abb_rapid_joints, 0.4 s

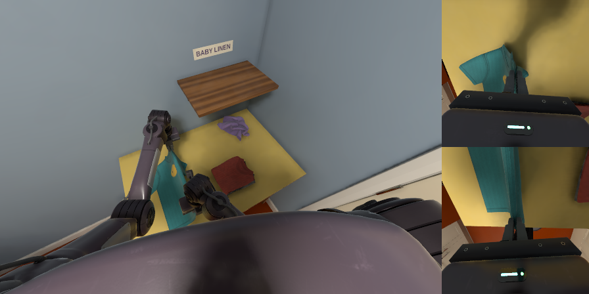R joints -13 1 -47 113 7 -98 22, 263 69 126, -7 19 -98, 28 -94 -20, 5. L joints 28 -1 -10 69 -3 -99 29, 579 168 126, -3 8 -100, 29 -95 -8, 4. Torso joints 867. Base. Camera 125 -12 766, 54 -10 -83, -18 -98 0
T_ROB_R: MoveAbsJ [-13.2,0.6,-47.0,112.5,6.9,-97.7,22.1], vmax, fine, tool0;
T_ROB_R: g_MoveTo 5.2;
T_ROB_L: MoveAbsJ [28.0,-1.2,-10.1,69.3,-2.6,-99.5,28.8], vmax, fine, tool0;
T_ROB_L: g_MoveTo 4.1;
Set_torso [867.1];
Set_base [0.0,0.0,0.0];

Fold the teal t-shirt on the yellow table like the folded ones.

T_ROB_R: MoveAbsJ [-12.9,-2.5,-49.1,113.6,7.4,-99.9,23.3], vmax, fine, tool0;
T_ROB_R: g_MoveTo 6.9;
T_ROB_L: MoveAbsJ [27.2,1.4,-9.8,74.7,-3.3,-104.6,28.0], vmax, fine, tool0;
T_ROB_L: g_MoveTo 0.0;
Set_base [0.1,-0.1,0.0];
